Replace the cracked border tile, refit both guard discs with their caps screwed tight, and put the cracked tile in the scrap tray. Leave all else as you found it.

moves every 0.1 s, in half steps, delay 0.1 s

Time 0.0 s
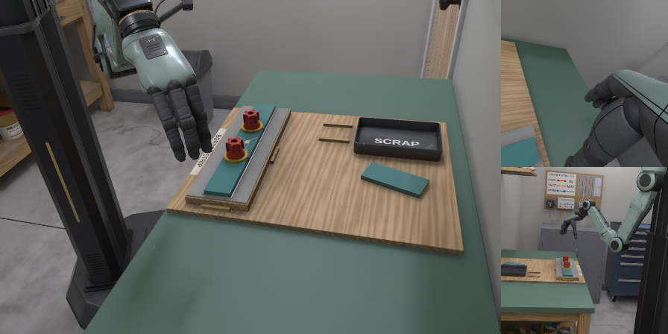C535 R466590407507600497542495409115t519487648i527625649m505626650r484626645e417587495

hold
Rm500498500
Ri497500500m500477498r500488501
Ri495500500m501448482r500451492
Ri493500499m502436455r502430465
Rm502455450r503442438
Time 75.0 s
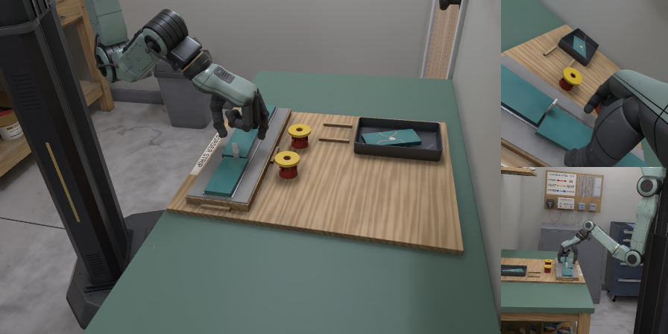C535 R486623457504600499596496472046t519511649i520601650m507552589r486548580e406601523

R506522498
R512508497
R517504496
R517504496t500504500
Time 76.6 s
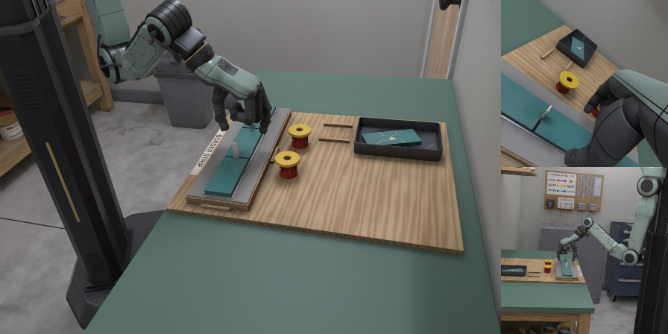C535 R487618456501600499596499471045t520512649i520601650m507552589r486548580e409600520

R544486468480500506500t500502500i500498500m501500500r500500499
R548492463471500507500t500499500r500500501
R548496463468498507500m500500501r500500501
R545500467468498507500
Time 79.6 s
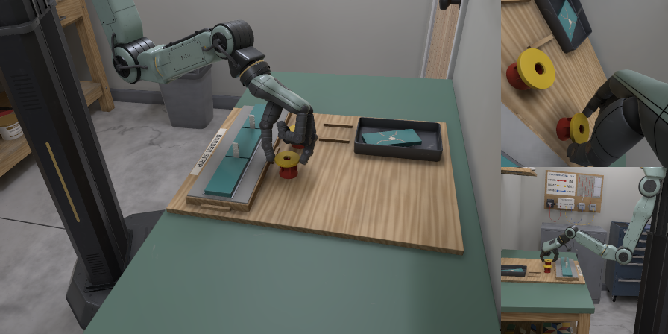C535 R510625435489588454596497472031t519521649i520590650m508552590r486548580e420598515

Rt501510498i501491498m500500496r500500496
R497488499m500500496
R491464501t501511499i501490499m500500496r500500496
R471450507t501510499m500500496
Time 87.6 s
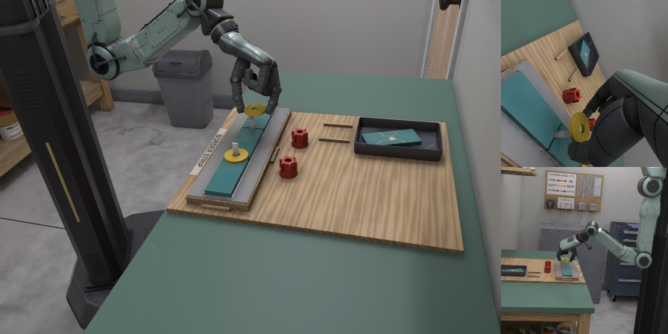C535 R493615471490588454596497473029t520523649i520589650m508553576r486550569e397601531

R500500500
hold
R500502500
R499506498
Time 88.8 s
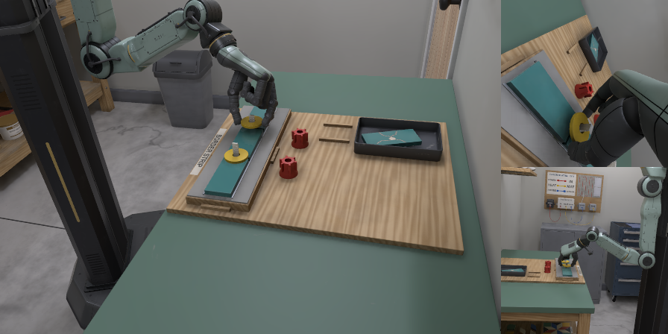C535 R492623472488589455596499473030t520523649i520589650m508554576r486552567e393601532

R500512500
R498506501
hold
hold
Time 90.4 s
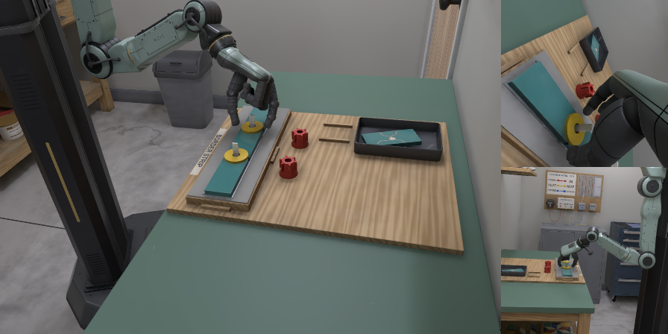C535 R491622472489589456596499473039t519517649i520595650m508554577r486552568e394601532

R524468489519482499500m500500507r500499507
R535480484522480500500m500500505r500499506
R541490482523478502500r500498505
R544498480524478500500m500500502
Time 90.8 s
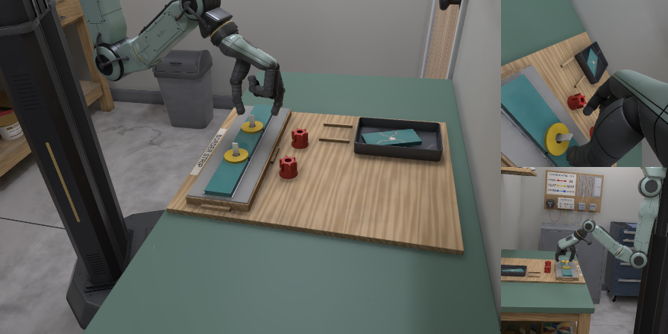C535 R497615470494594467599501485038t519517649i520595650m508552587r486549577e405601527

R547502480523478499500
R549504479523478499500
R550508478523480499500
R552514477523480499500
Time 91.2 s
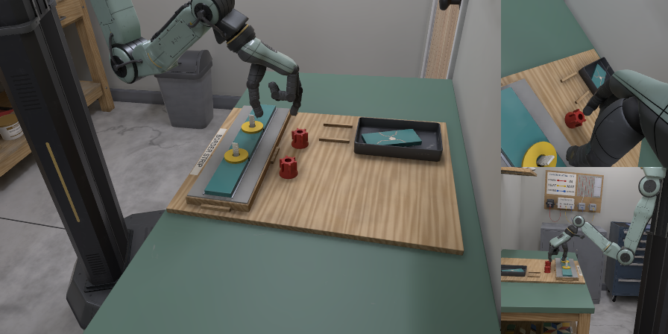C535 R507615466498599484600503504038t519517649i520595650m508552589r486548579e419598515

R547518480519482499500
R538516484513486498500
R520510491508492497500
hold
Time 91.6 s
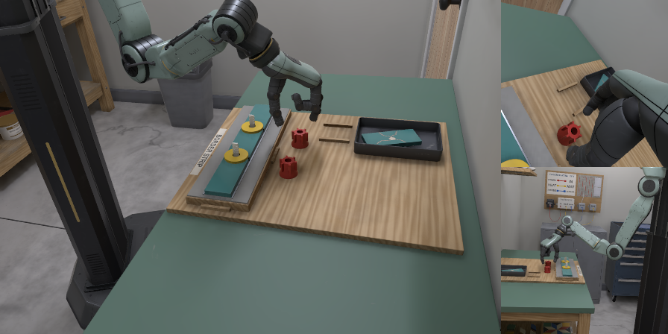C535 R518619462499600499598501518038t519517649i520595650m508552589r486548579e429594505

hold
hold
R499520503t501502500i500498500
R499538503t501505500i500495500
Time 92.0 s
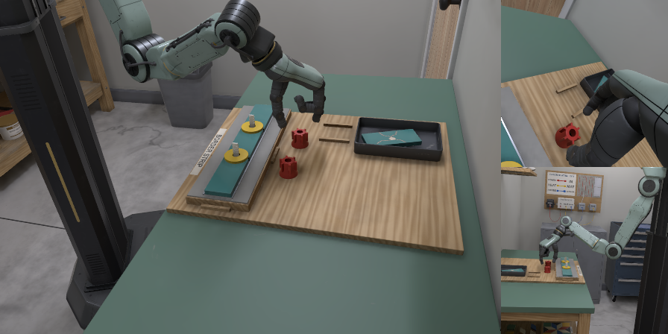C535 R518619462500600500598500519038t519517649i520595650m508552589r486548579e430594504

R499538503t501508500i500492500
R499528503500498500500t500510500i500490500
R498520501t499510500i500489500
R500514500t500510500i501489500
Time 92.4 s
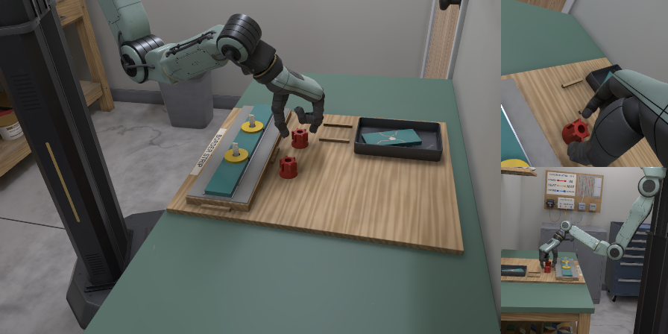C535 R518627463500600500598500519026t520525649i520587650m508552589r486548579e428595506

Rt500510500i501494500
Rt500503500i501494500
Rt500499500i500498500
Rt501509497i502487496m500500498r500500499
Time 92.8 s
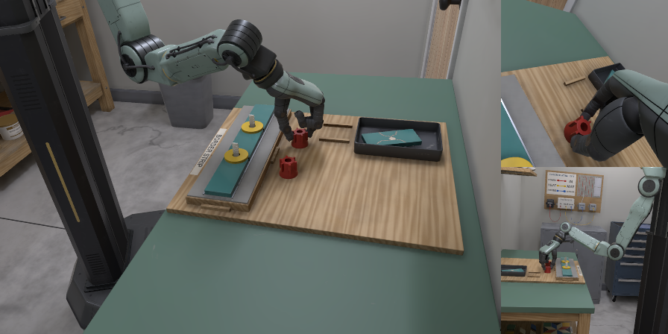C535 R518629463500600500598500520012t520534649i521579651m508552589r486548579e428595506

Rt502522493i503478492m500500496r500500497
R500496500500502500500t503529490i504472489r500500496
R496476501500506500500m500500496
R491456504500510500500t503522493i504479493m500500496r500500497
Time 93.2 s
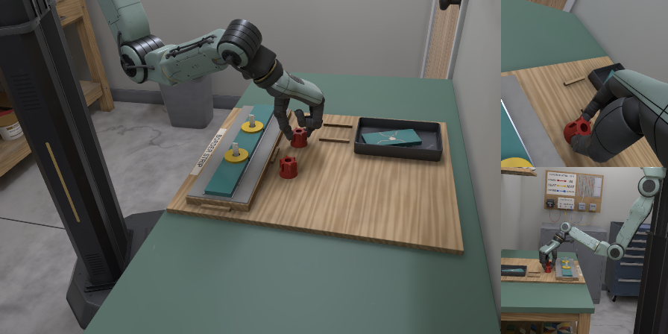C535 R518628463500600500598500519010t519535648i521575649m508552586r486548577e427595506

R474442508500518500500t501514496i502486496m500500496r500500497
R457440515500528500500t502515496m500500496r500501497
R443450519500532500500t502518495i503482494m500500496r500501497
R435462522501532502500t502520494i503479493m500500496r500501497
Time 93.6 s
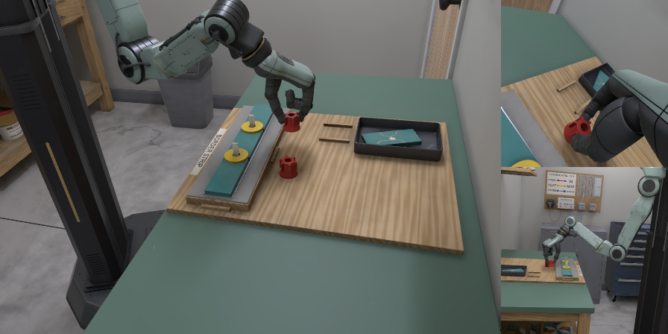C535 R513617464500600500600500505010t520535648i521576650m508553581r486548573e424596509

R432472521501532502500t503522493i504477492m500500497r500501497
R432480521501532502500t503525492i504475491m500501497r500501497
R440492519501526502500t503526491i505474490r500501498
R452500515501520502500t503525492i504475491r500502499
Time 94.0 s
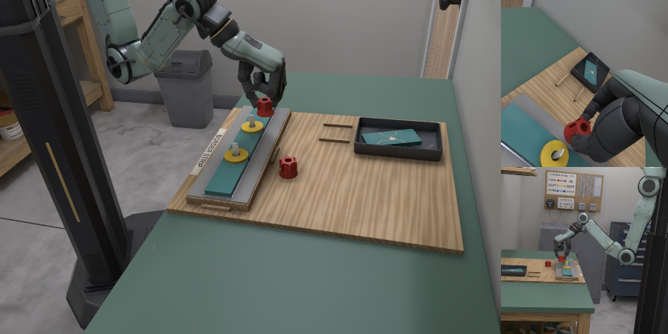C535 R498610469500600500598500480010t520535648i521575650m508553577r486550569e413600518

R474502508
R492500503
R500502500t503522493i504479492r500500499
Rt502514497i502486496m500501499r500500499
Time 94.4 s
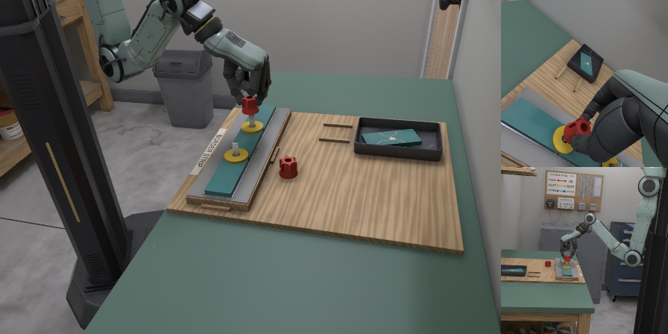C535 R491610471500600500596500471010t520535648i521575650m508554576r486552568e408601523

R500500500498500501500t501509498i501491498
Rt501510498
R498504501499500498500m500500501
R498510501499500496500t501509498
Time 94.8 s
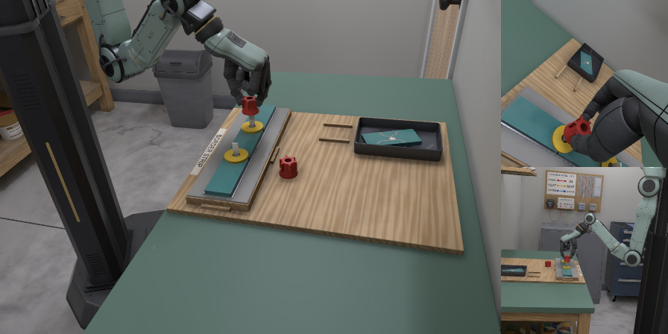C535 R491610471500600500596500471012t520535648i521576650m508555575r486552567e408601523

R498516501499500496500t501508498i501491497
R498520501
R500520500
R500520500t501509498
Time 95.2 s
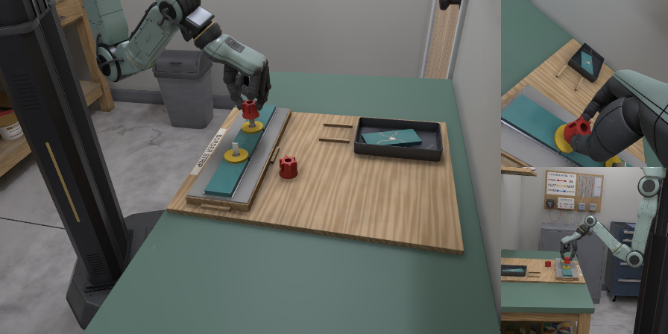C535 R491613471502600499596498471012t520534648i521576650m508554576r486552567e405601525

R499516498t502511497i502489497
R499510498t502512497i502488497
R500506500499508498500
R500504500499524498500t501512497i502487496
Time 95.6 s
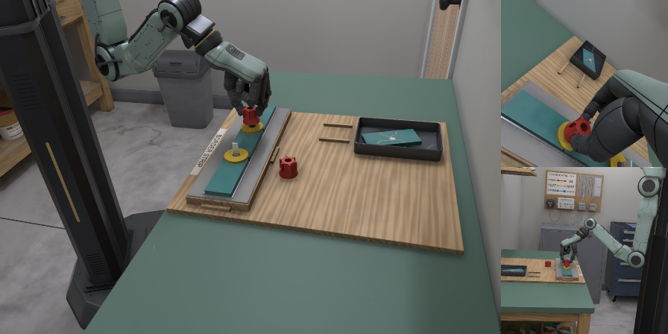C535 R491616471502600499596498471011t520535648i521576650m508554576r486552567e404601527

R499502503500540500500t501515496i502484495
R499500503500554500500t502516495i503481494
R498500501500554500500t502513496i502484495
R498500501500546500500t503515496i503482495
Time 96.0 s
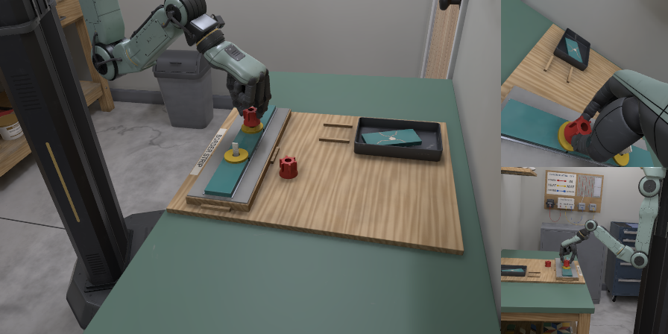C535 R491617471502600499584497445011t519536648i521576650m508554576r486552567e401601529

R500498500498530501500t503518495i503479493
R500498500498514501500t503521494i504477492
Rt503522493i504476491
Rt503521493i504478492
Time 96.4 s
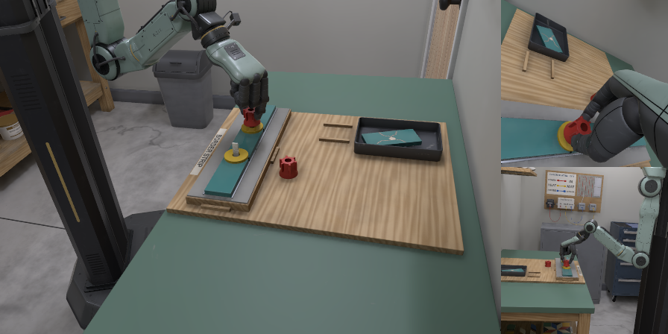C535 R491617471502600498568497427011t520536648i521576650m508554576r486552567e401601529

Rt502517495i503481494
Rt501509498i501490497
R500496500504500502500t500501500i499500500
R498494501t500499500
R497494499501500502500i501500500
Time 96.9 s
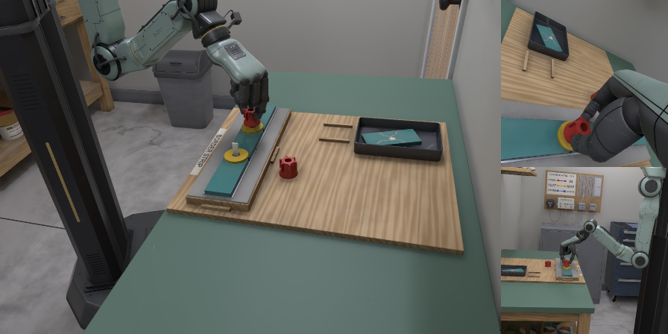C535 R491617471501600499568499427013t519534648i520577650m508555576r486552567e402601529

R493494500t500499500i500500499
R485496503
R478496503500496500500t500495500i499503499m500500501r500500501
R472496497500492500500t500491500i499506499m500499506r500498506
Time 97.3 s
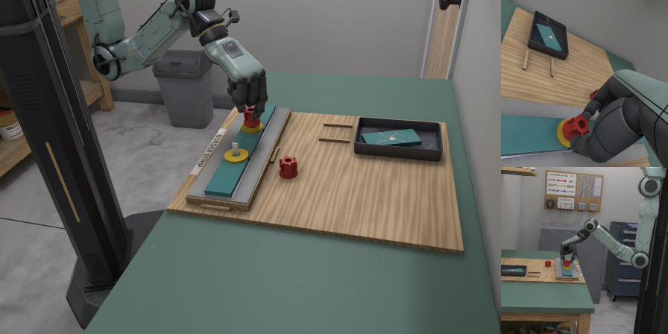C535 R489616471500600499568499427016t520533648i520583651m508555576r486552567e401601529

R466498499500490500500t500493500i499505499m500499507
R461500507500490500500m500500507r500499506
R465500516501490502500m500500507r500499506
R475502527501490502500i500498500m500499506r500499506
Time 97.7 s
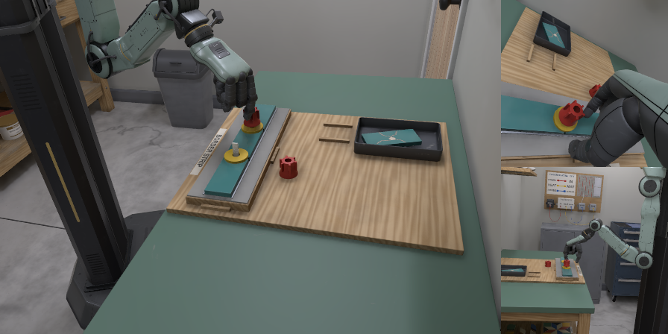C535 R482616472500600500574499432028t519526648i519591650m508554584r486550574e396601533

R489502534500490500500i500496500
R503502537500488500500i501495500
R518502534500488500500m500500501r500500501
R533502524500488500500i500498500
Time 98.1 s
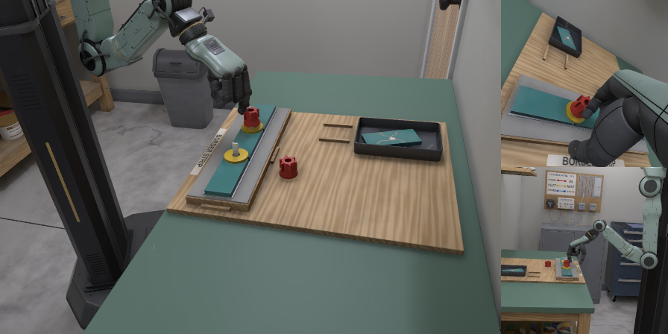C535 R480616479500600499579499439026t519525648i519587650m508552588r486549579e391600536

R537502509501488502500i500498500
R537500494501490502500
R532500479502490499500i500501500
R521500467502488499500
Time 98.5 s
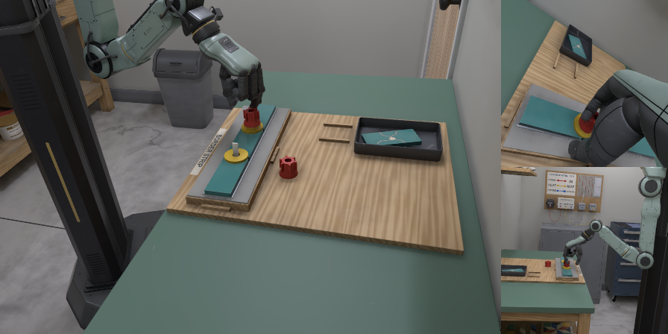C535 R488616480499600499584500445023t519525648i520583649m508552589r486549579e396601533

R508502458500490500500i499504500
R491502455500490500500
R475500459500490500500i499503500
R463500470500490500500
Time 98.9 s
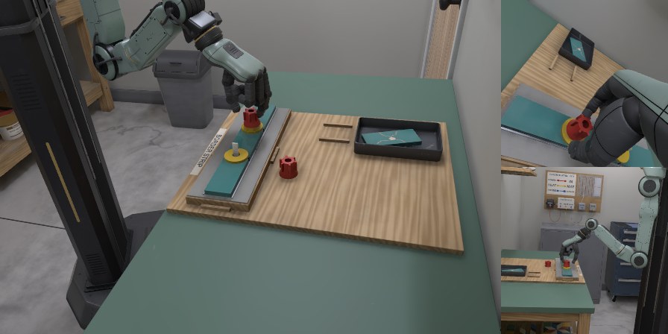C535 R489616472500600500588500453026t519526648i520588650m508553589r486549579e402601529

R459500486499490498500
R461500502498490501500
R468502517498490501500i499497500
R477502527500490500500
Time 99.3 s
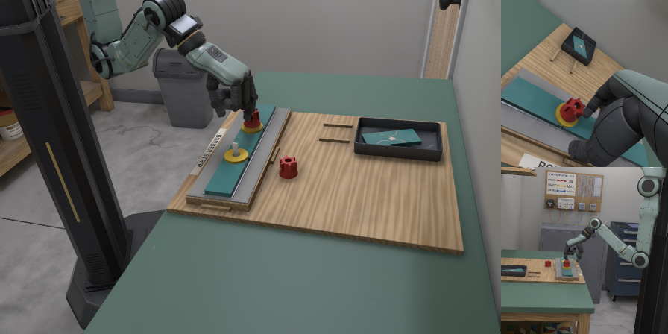C535 R481616470500600499592500461027t519526648i519590650m508553589r486549579e399601531

R489502534501490502500i500495500
R504502538501490502500
R520502533500488500500i500497500
R532502522500488500500
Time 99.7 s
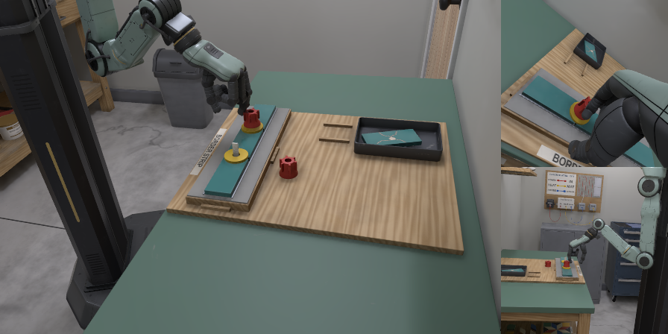C535 R479617477500600499595500468025t519525648i519586650m508552589r486549579e395601535

R537502509500488500500
R538500491500490500500i499502500
R530500477503490501500
R521500464502490499500i499505501
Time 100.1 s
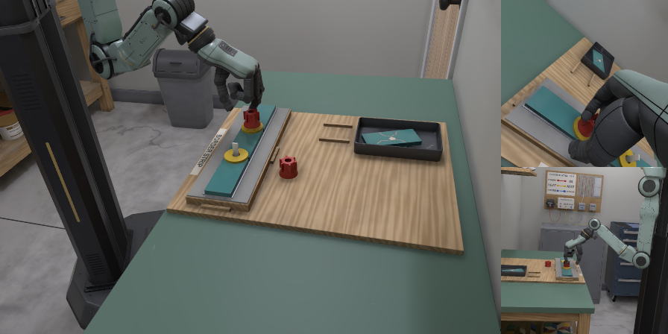C535 R487617478500600499597500476023t519525648i520582649m508552589r486549579e399601531

R509502456500490500500i499506501
R492502452500490500500i499505501
R477500458500490500500
R467500469500490500500
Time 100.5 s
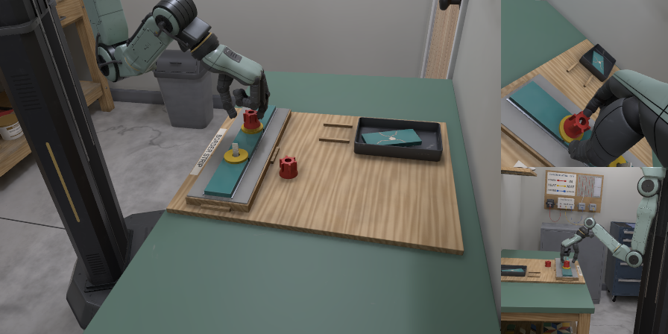C535 R488617469500600500599500485027t519526648i519590651m508553589r486549579e406601525

R462502487498490501500i499498499
R462500504498490501500i500496499
R467500520500490500500
R477502530500490500500i500495499
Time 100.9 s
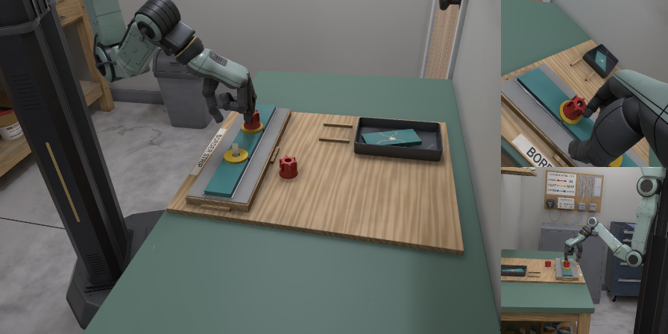C535 R480617467500600499600500493027t519525648i519590650m508553589r486549579e405601525

R491502537501490502500i500496499
R507502539501488502500
R521502532500488500500
R532502519500488500500
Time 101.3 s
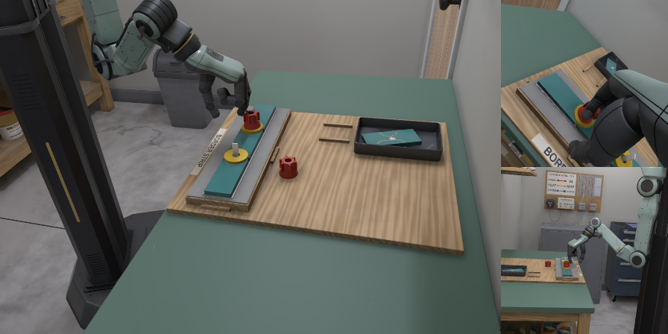C535 R479617475500600499600500501024t519525648i520583649m508552589r486549579e402601529

R537502504500490500500i499502500
R538500489500490500500i499504501
R534500475500488500500
R523500463500490500500i499505501
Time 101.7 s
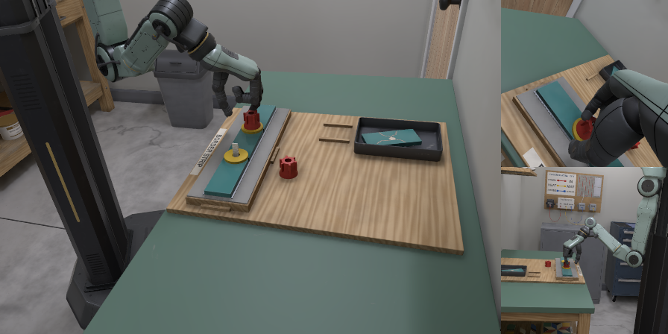C535 R487618475500600499600500510024t519526648i520584649m508552589r486549579e405601525

R516504467502494499500
R515508490i499502500
R513508505
Ri500499500
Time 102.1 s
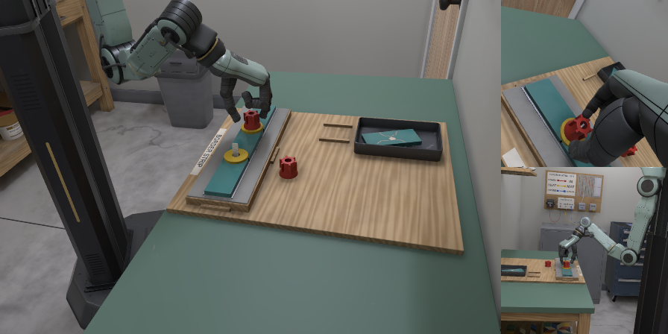C535 R491619471500600500599500514026t520526648i519588650m508553589r486549579e410600519

hold
hold
hold
hold
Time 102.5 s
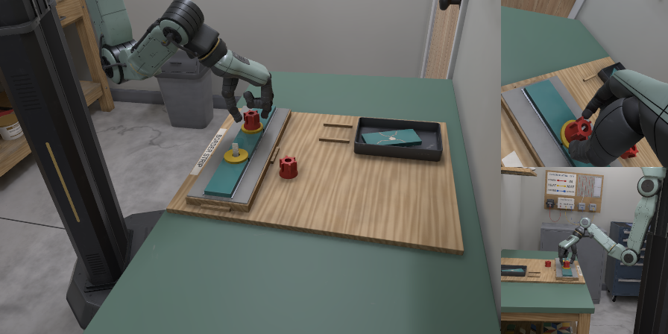C535 R491619471500600500599500513026t519526648i519587650m508553589r486549579e410600519

R500500500500488500500t500501500i500498500
R501500497500478500500t500504500i501494500
R502498496500484500500t500508500i501491500
Rt500510500i501489500
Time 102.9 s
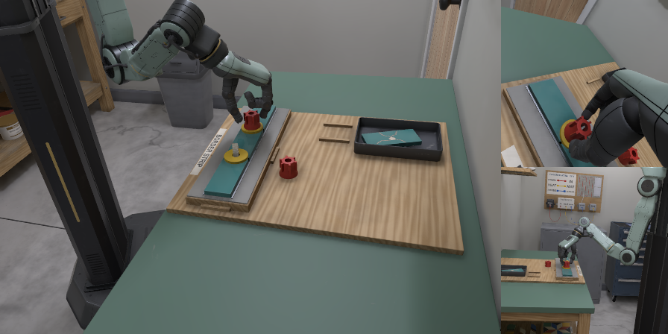C535 R491619471500600500597500523021t520528648i520584650m508553589r486549579e412600517

R498500501t500509500i501494500
Rt500499500
Rt500507498i502489497m500500499r500500499
R500500500500502500500t501516495i503479493m500500496r500500496
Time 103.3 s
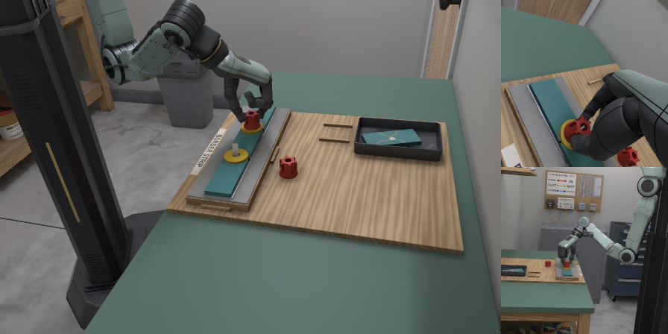C535 R491619471500600500597500524013t520534649i521578651m508553589r486549579e412600517

R500500500500516500500i503482494
R500500500500532500500t501518494i503480493m500500496r500500496
R498500501500550500500t502516495i503483494m500500496r500500497
R498500501498564501500t503511497i502487496m500500496r500500497
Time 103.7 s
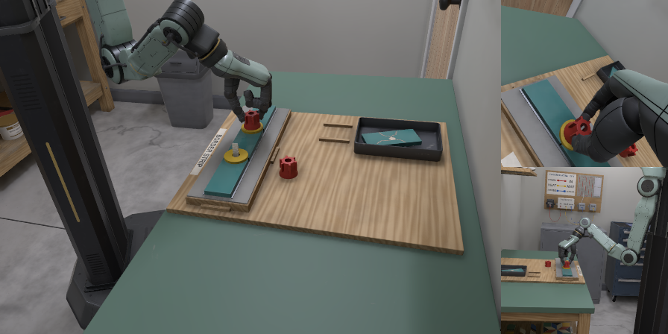C535 R492619471500600500600500507010t519535648i521576650m508553584r486549575e410600519

R498500501498570501500m500500496r500501497
R498500501500570500500t503514496i502484495m500500496r500501497
R498500501499570498500t503518495i503481494m500500496r500501497
R498500501497568499500t503522493i503477492m500500497r500501497
